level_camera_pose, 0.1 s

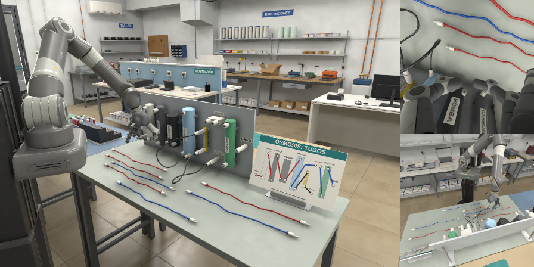R -286 497 1402, 25 95 20, -88 14 45, 22, tips 0 -24 158, 30 125 157, 0 22 160, -30 122 159. Base. Camera 670, 0 31 95, 100 1 0
R428624600525595520412514545022t500500500i500500500m500500500r500500500 B500500500

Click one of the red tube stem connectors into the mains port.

R418627609519595525405511530022r500503497
